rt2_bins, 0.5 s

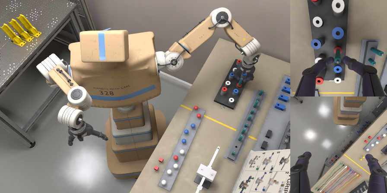R 388 -131 1257, 0 0 -100, 0 100 0, 126, tips 0 -74 146, 0 74 147. L 23 678 950, 0 0 -100, 56 83 0, 19, tips 0 18 145, 0 -18 146. Base. Camera 851 146 2365, -50 -1 -87, 12 99 -8

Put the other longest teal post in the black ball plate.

0 128 127 128 128 128 128 0 128 128 128 128 128 128 160 138 164 128 128 128 204 128 128 128 128 129 129 128 128 128
